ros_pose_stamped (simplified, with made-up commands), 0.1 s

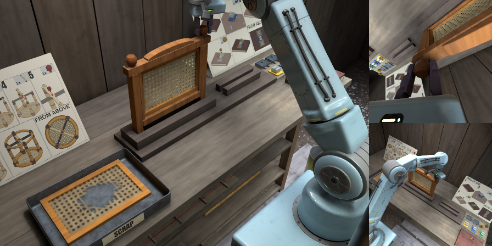R 642 -115 311, 0 1 -100, 36 93 1, 29. Base. Camera -98 618 779, 58 -52 -63, -67 -74 0
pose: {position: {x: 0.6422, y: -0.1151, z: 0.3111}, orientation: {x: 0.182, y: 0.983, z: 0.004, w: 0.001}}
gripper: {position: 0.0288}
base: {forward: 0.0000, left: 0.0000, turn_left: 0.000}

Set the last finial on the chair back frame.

pose: {position: {x: 0.6479, y: -0.1192, z: 0.3096}, orientation: {x: 0.422, y: 0.906, z: 0.005, w: -0.002}}
gripper: {position: 0.0013}
base: {forward: -0.0001, left: -0.0001, turn_left: 0.000}
